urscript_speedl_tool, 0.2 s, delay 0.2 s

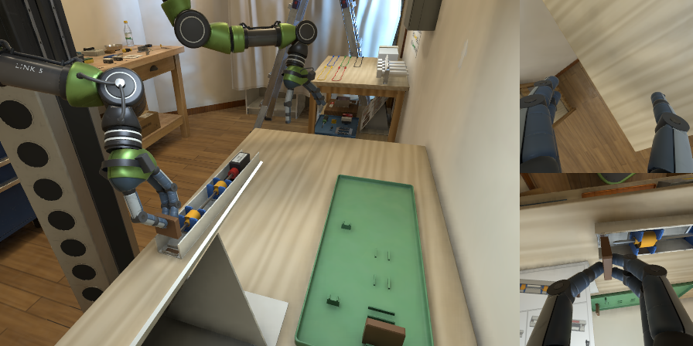R -189 366 468, 35 94 -4, 33 -8 94, 5, tips 0 -10 144, 12 13 146, -12 12 146. L 144 350 1021, 30 95 -7, -81 21 -55, 126, tips 0 75 145, 12 -74 147, -12 -74 147. Base. Camera 454, -1 50 86, 100 2 0

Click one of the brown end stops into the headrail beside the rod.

speedl(in_tool([0.009, -0.004, 0.025, 0.00, 0.00, 0.00]), a=5) # right
rq_move(255) # right
set_thumb([0.000, 0.000, 0.000]) # right
set_index([0.000, 0.000, 0.000]) # right
set_middle([0.000, 0.000, 0.000]) # right
speedl(in_tool([0.000, 0.000, 0.000, 0.00, 0.00, 0.00]), a=5) # left
rq_move(0) # left
set_thumb([0.000, 0.000, 0.000]) # left
set_index([0.000, 0.000, 0.000]) # left
set_middle([0.000, 0.000, 0.000]) # left
set_base([0.000, 0.000, 0.00])
